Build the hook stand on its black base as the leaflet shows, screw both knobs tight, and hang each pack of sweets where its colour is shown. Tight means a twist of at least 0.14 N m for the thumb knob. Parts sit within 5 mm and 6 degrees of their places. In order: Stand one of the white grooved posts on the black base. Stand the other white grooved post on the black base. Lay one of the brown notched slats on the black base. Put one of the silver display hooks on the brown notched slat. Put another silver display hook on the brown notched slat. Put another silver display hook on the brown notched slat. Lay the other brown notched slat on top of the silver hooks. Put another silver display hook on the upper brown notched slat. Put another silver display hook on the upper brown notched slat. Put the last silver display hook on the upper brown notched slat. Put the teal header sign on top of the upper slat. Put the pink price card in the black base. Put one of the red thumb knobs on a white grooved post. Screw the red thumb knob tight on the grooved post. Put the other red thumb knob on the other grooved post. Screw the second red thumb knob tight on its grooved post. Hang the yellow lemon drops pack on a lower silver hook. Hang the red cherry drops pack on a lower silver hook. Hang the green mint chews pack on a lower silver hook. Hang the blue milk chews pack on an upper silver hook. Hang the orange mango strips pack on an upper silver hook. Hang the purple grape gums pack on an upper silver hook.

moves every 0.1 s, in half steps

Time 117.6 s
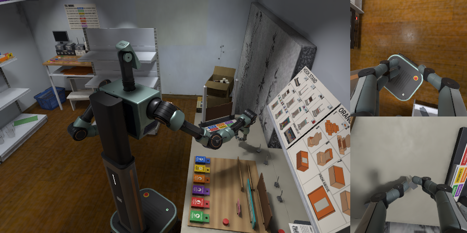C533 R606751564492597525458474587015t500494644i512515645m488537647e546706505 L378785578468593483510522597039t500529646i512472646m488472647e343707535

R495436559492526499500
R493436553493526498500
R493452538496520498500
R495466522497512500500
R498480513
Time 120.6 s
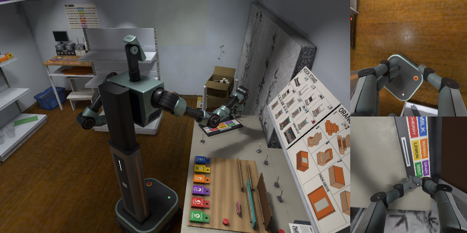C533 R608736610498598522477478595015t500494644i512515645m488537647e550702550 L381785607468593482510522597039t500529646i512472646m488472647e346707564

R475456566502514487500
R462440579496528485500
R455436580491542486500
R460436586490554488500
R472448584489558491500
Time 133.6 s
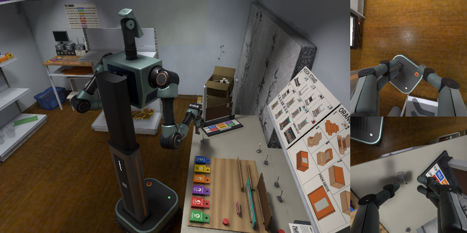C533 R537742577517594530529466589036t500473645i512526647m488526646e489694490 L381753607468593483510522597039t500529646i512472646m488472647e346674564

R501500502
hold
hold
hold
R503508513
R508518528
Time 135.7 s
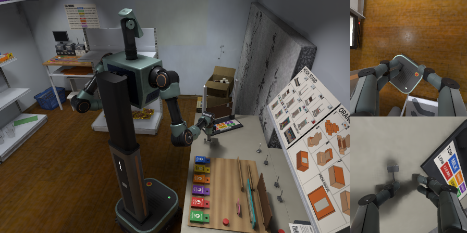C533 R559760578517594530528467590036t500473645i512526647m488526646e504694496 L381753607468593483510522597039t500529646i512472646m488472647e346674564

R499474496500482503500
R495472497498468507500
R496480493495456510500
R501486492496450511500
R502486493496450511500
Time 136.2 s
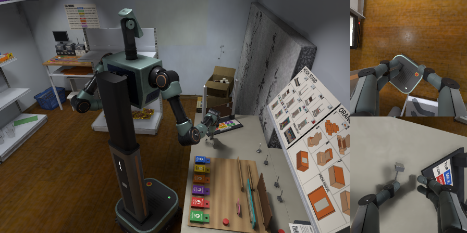C533 R558754577499595530497470595036t500473645i512526647m488526646e514690493 L381753607468593483510522597039t500529646i512472646m488472647e346674564

R500484494496450511500
R499484496496448511500
R499484496496448511500
R500484494495448510500
R500486494495450510500
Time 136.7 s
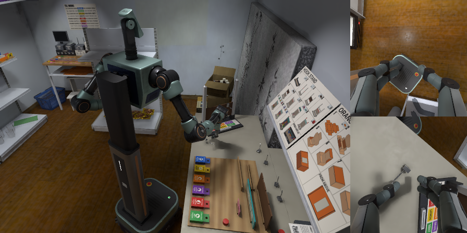C533 R558751575478595521456471585036t500473645i512526647m488526646e523689498 L381753607468593483510522597039t500529646i512472646m488472647e346674564

R499486496496452511500
R497488497496458508500
R497490497497468505500
R497494497498480504500
R499496498
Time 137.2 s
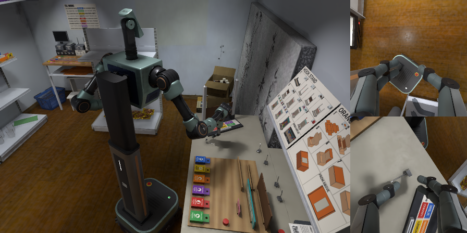C533 R557748574467594511435469569036t500473645i512526647m488526646e526690506 L381753607468593483510522597039t500529646i512472646m488472647e346674564

R499498498500498500500
hold
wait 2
R496510501500502500500
R492524499500506500500
R486536499500508500500
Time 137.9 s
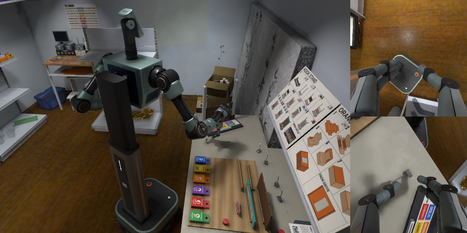C533 R556751574467594511436469570036t500473645i512526647m488526646e524691507 L381753607468593483510522597039t500529646i512472646m488472647e346674564

R486540502499508498500
R484540503
R485538504
R487532503
R490524503
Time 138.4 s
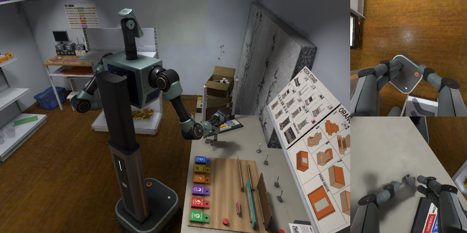C533 R553761574468594512439470573036t500473645i512526647m488526646e519694509 L381753607468593483510522597039t500529646i512472646m488472647e346674564

R493514501
hold
hold
hold
Rt500506502i500495502m500509501
R500498500t500510499i500489497
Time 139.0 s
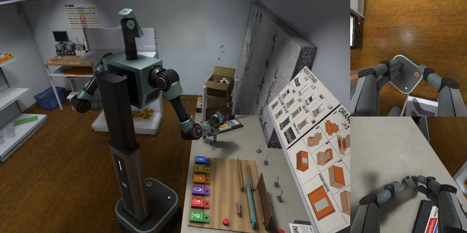C533 R552763575468594512438470573034t500476646i512524648m488529647e518695510 L381753607468593483510522597039t500529646i512472646m488472647e346674564

Rt500511498i500489497m500508500
Rt500513497i500489497m500506500
Rt500511498i500491497
Rt500510498i500491497m500503500
Rt500510497i500490496
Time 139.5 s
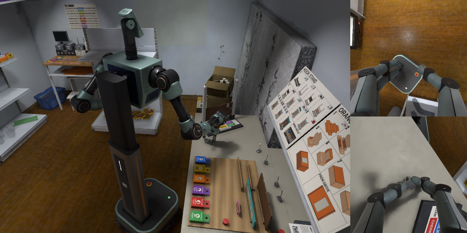C533 R552763575468594512438470573018t500490644i512513644m488537647e518695510 L381753607468593483510522597039t500529646i512472646m488472647e346674564

Rt500510497i500490496
Rt500510497
Rt500510497
hold
Ri500489495
R500496500
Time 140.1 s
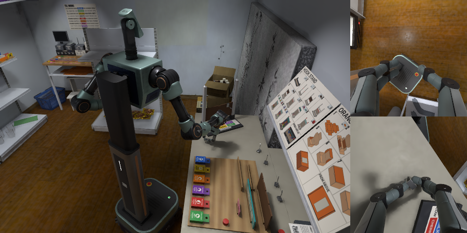C533 R552763575468594512438470573016t500493644i512514645m488538647e518695510 L381753607468593483510522597039t500529646i512472646m488472647e346674564

R500482500
R500468500
R499462498
R497464500
R497476500
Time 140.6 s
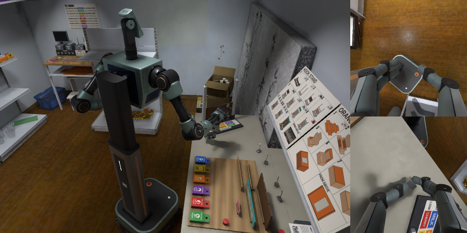C533 R552756575468594512438470573016t500493644i512514644m488538647e520693507 L381753607468593483510522597039t500529646i512472646m488472647e346674564

hold
hold
R500500500
R501498502500502500500
R506494513498508501500
R513490531496514501500
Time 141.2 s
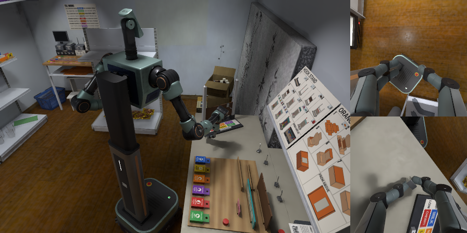C533 R553755575468594512440470574016t500493644i512514644m488538647e521693508 L381753607468593483510522597039t500529646i512472646m488472647e346674564

R523482552492522499500
R532472569487530498500
R543458582488536495500
R548448588489538493500
R548442585491536492500
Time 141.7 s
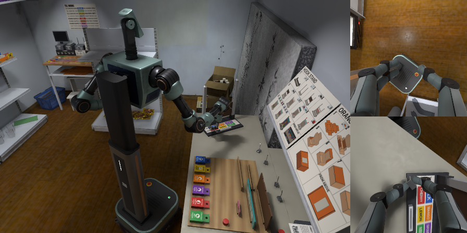C533 R563747594473596512463479590016t500493644i512514644m488538647e525694528 L381753607468593483510522597039t500529646i512472646m488472647e346674564

R548436582489536491500
R550432581491536489500
R549432579492536488500
R547430581494538487500
R540432579494538490500
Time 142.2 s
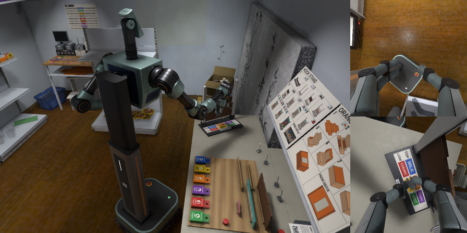C533 R576730616486598511494488599016t500493644i512514644m488538647e531686552 L381753607468593482510522597039t500529646i512472646m488472647e346674564

R533438579495538491500
R524446574494536492500
R512460563492528494500
R502476548493520495500
R496488529496512498500
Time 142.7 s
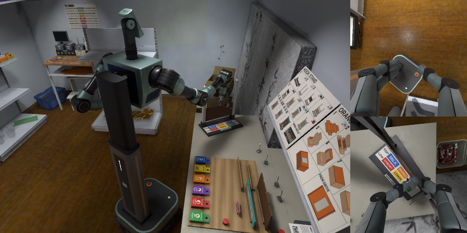C533 R582718634494600507522495597016t500493644i512514644m488538647e533673572 L381753607468593482510522597039t500529646i512472646m488472647e346674564

hold
R497498500500502500500
hold
R499498498
hold
hold
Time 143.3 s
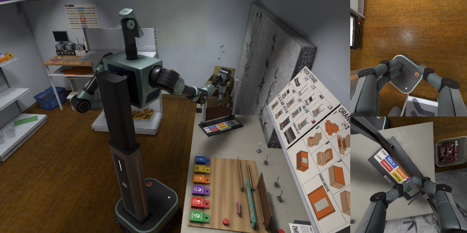C533 R582718636494600506524496597016t500493644i512514644m488538647e533671573 L381753607468593482510522597039t500529646i512472646m488472647e346674564

hold
hold
R498496494
hold
R497498497
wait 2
R499500498
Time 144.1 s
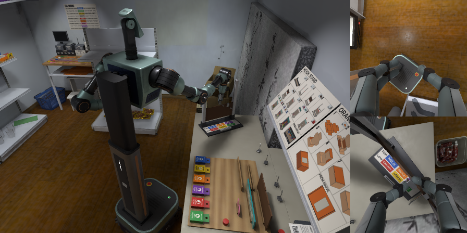C533 R582718635494600506524496597016t500493644i512514644m488538647e533672573 L381753607468593482510522597039t500529646i512472646m488472647e346674564

R499504498502500499500
R497508497
R497508497500500497500
R497508497
R497508497499500498500
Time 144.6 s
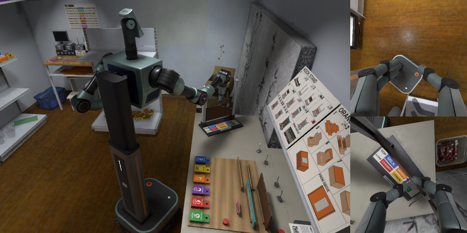C533 R582720635496600506524495597016t500493644i512514644m488538647e532673572 L381753607468593482510522597039t500529646i512472646m488472647e346674564

R500508497
R499508498
R499506498
R497504500
R498500501
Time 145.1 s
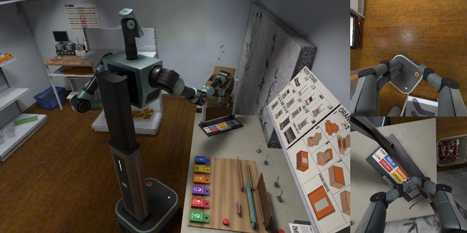C533 R582722635496600506524496597016t500493644i512514644m488538647e532673572 L381753607468593482510522597039t500529646i512472646m488472647e346674564

R497498503
R497500503
R497504500
R499508498
R500510497
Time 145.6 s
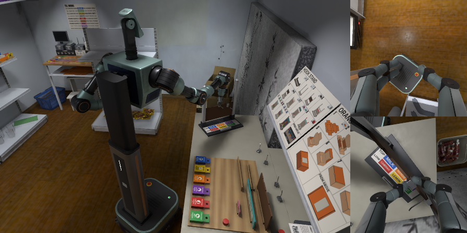C533 R581724636496600506524496597016t500493644i512514644m488538647e531673573 L381753607468593482510522597039t500529646i512472646m488472647e346674564

R500508497
R499508498
R499508498
R499508498
R497508497
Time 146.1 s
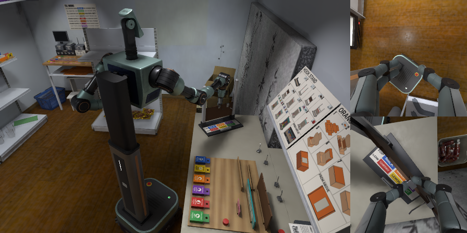C533 R582726636496600506524496597016t500493644i512514644m488538647e531673573 L381753607468593482510522597039t500529646i512472646m488472647e346674564

R497510497
R499510498
R499508498
R499506498
hold
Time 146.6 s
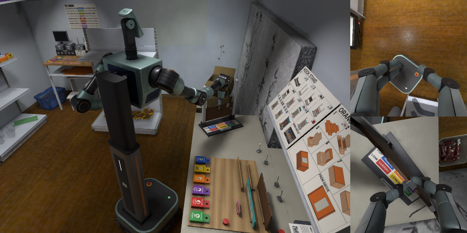C533 R581729635496600506524495597016t500493644i512514644m488538647e531673573 L381753607468593482510522597039t500529646i512472646m488472647e346674564

hold
R499498498
hold
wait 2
R499500498
hold
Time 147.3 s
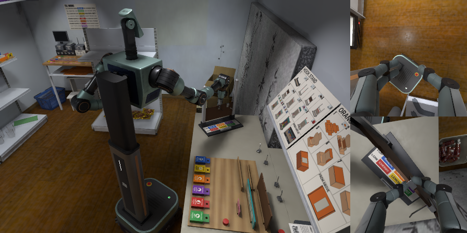C533 R581728635496600506524495597016t500493644i512514644m488538647e531674573 L381753607468593482510522597039t500529646i512472646m488472647e346674564

Rt500506498i500492497
Rt500502499i500498499
Rt500499500i500501500m500501500
Rt500498500i500502500m500503500
Rt500496500i500503500m500504500
R499498498t500494500i500504500m500505500
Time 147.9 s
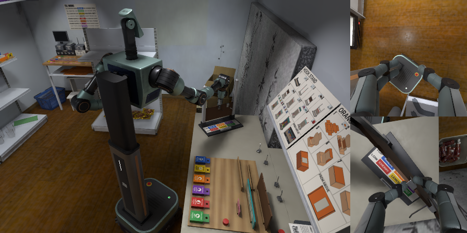C533 R581729635496600506524496597022t500490645i512517644m488540647e531673573 L381753607468593482510522597039t500529646i512472646m488472647e346674564

Rt500482500i500508501
Rt500482501i500507502m500500499
Rt500488501i500506502m500497500
Rm500495500
Rm500493500
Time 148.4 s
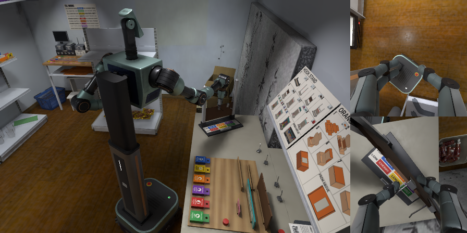C533 R581729635496600506524496597042t500473646i512525647m488539647e531674573 L381753607468593482510522597039t500529646i512472646m488472647e346674564

Rm500493500
Rm500493500
Rm500493500
Rm500492500
hold
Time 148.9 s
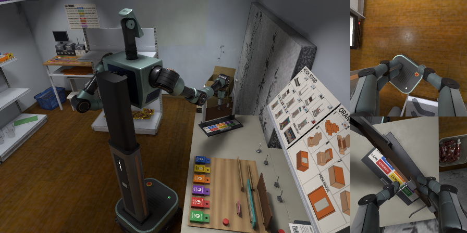C533 R581729635496600506524496597037t500472646i512525647m488528647e531674573 L381753607468593482510522597039t500529646i512472646m488472647e346674564

hold
hold
R500494497
R500486497
R499474498
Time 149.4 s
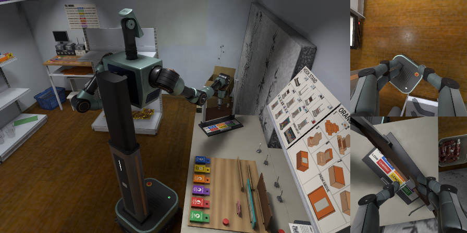C533 R582727635496600506524495597036t500472646i512525647m488527647e531673573 L381753607468593482510522597039t500529646i512472646m488472647e346674564

R499464498
R499456498
R499464498
R499474498
R499486498
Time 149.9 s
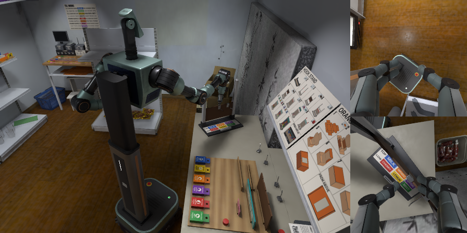C533 R581719635496600506524495597036t500472646i512525647m488526647e532673573 L381753607468593482510522597039t500529646i512472646m488472647e346674564

hold
hold
R499498496500502500500t500501500
R508496488500512497500
R521496475502524496500
R532500454502540496500
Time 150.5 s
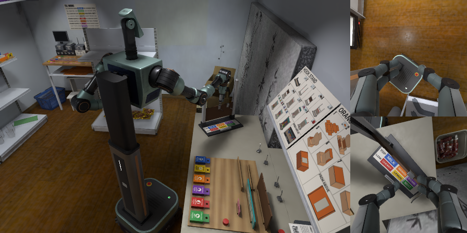C533 R584718633498600506533495594035t500473646i512525647m488526647e532674571 L381753607468593482510522597039t500529646i512472646m488472647e346674564

R544504434502554493500
R550510416501566492500
R550518401499574490500
R546526393497574490500
R537532392495570488500
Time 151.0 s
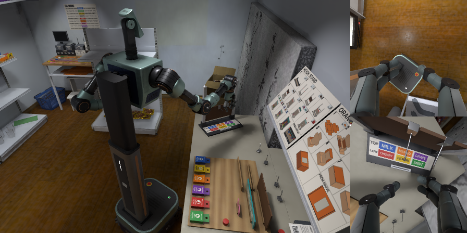C533 R596722611509599504580490560035t500473646i512525647m488526647e536681553 L381753607468593482510522597039t500529646i512472646m488472647e346674564

R533534394495564488500
R527536393496562485500
R525536393497558484500
R524538388496558483500
R522536390497556481500
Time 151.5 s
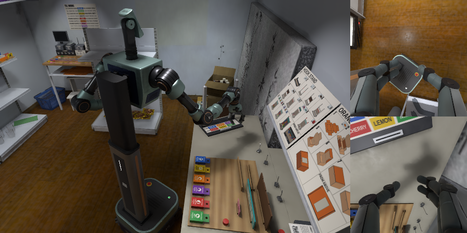C533 R605732581521597491597479508035t500473646i512525647m488526647e536687531 L381753607468593482510522597039t500529646i512472646m488472647e346674564

R521534391499554477500
R521532388502552475500
R522530390505550472500
R525526387511550467500
R525520390517550462500
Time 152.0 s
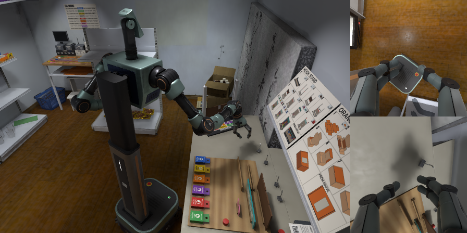C533 R611741551538591481582458462035t500473646i512525647m488526647e534684506 L381753607468593482510522597039t500529646i512472646m488472647e346674564

R522512408526544462500
R518506432533534467500
R512500461529524475500
R504498483524514485500
R502496496512506492500
